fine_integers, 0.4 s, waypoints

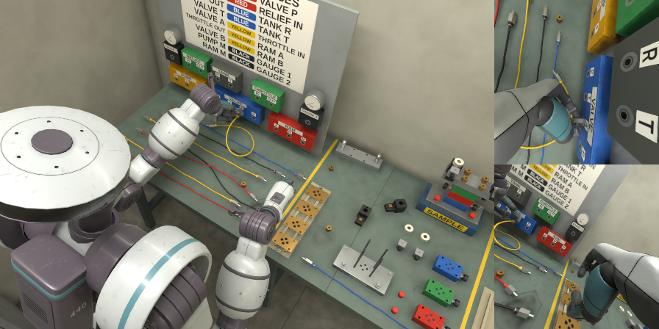R 569 -203 947, 43 0 -90, 90 0 43, 18, tips 24 31 133, 25 86 135, 8 55 93. L 850 173 902, 71 -53 -47, 12 -57 81, 0, tips 17 -47 151, 24 -78 156, 9 -56 78. Base. Camera -71 -464 2067, 50 32 -80, 56 -83 2
56895,-20322,94663,19787,19727,4437,1849,2433,3119,13313,2539,8567,13549,841,5451,9267,85043,17250,90153,20896,5703,7969,23,1679,-4669,15115,2435,-7845,15561,877,-5618,7828,0,0,0

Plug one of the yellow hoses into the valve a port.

56871,-20359,94691,19769,19748,4431,1890,2395,3042,13309,2557,8503,13542,843,5461,9222,83584,18081,91004,20863,5629,7931,651,1790,-3944,15145,2382,-8324,15474,875,-5569,8073,-8,-13,-4
